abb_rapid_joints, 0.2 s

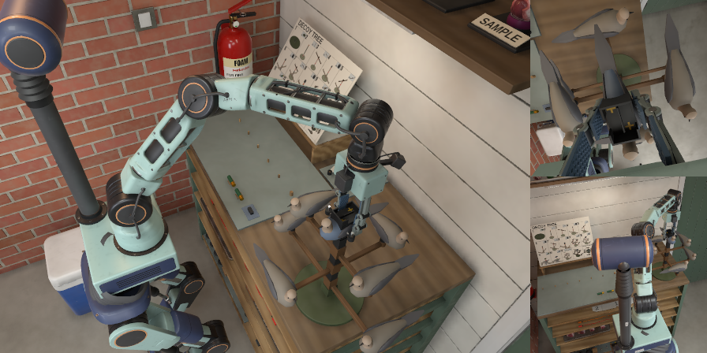R joints 8 35 -51 65 26 92 -56, 471 -324 328, 0 0 -100, 7 -100 0, 48. Torso joints 327. Base. Camera 35 -785 1092, 30 63 -72, 90 -43 0
MoveAbsJ [7.6,34.6,-51.1,64.5,26.0,91.8,-56.2], vmax, fine, tool0;
g_MoveTo 47.7;
Set_torso [327.3];
Set_base [0.0,0.0,0.0];

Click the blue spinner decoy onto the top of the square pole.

g_MoveTo 61.9;
